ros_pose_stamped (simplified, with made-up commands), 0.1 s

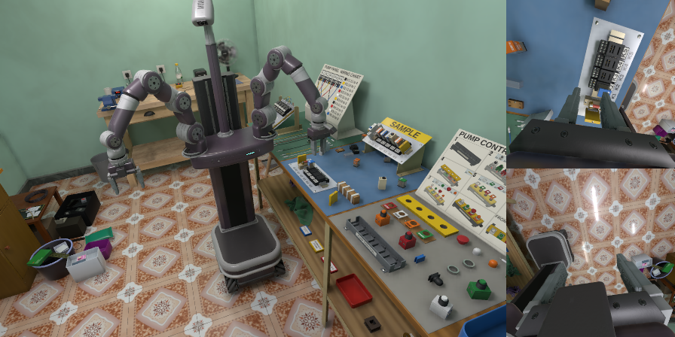R 240 -497 140, 0 0 -100, 0 -100 0, 94. L 304 363 121, 1 -1 -100, 6 -100 1, 38. Base. Camera 1386 -256 776, -83 22 -51, 31 94 -10
right_pose: {position: {x: 0.2399, y: -0.4975, z: 0.1404}, orientation: {x: -1.000, y: 0.000, z: 0.001, w: 0.001}}
right_gripper: {position: 0.0940}
left_pose: {position: {x: 0.3039, y: 0.3628, z: 0.1210}, orientation: {x: 1.000, y: 0.030, z: 0.005, w: 0.004}}
left_gripper: {position: 0.0380}
base: {forward: 0.0000, left: 0.0000, turn_left: 0.000}

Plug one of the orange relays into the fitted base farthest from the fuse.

right_pose: {position: {x: 0.2404, y: -0.4967, z: 0.1406}, orientation: {x: -1.000, y: 0.000, z: 0.000, w: 0.000}}
left_pose: {position: {x: 0.3149, y: 0.4208, z: 0.1255}, orientation: {x: 0.996, y: 0.091, z: 0.002, w: 0.002}}
left_gripper: {position: 0.0411}
base: {forward: -0.0001, left: 0.0000, turn_left: 0.000}
